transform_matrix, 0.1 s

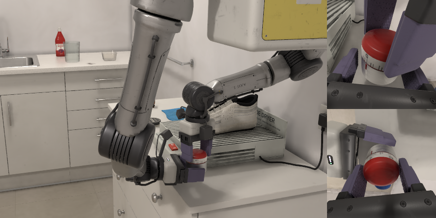R 341 46 103, 0 0 -100, 30 -95 0, 61. L 340 47 56, -13 -99 -8, -99 13 0, 80. Camera -674 507 562, 91 -32 -28, -33 -94 1
right matrix: 0.954 0.300 -0.002 0.341 0.300 -0.954 -0.002 0.046 -0.003 0.002 -1.000 0.103; gripper: 0.061
left matrix: -0.009 -0.991 -0.132 0.340 -0.084 0.132 -0.988 0.047 0.996 0.002 -0.084 0.056; gripper: 0.080

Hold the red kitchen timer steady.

right matrix: 0.954 0.299 -0.001 0.341 0.299 -0.954 -0.001 0.046 -0.001 0.001 -1.000 0.104; gripper: 0.051
left matrix: -0.008 -0.991 -0.131 0.340 -0.086 0.132 -0.988 0.047 0.996 0.003 -0.086 0.056
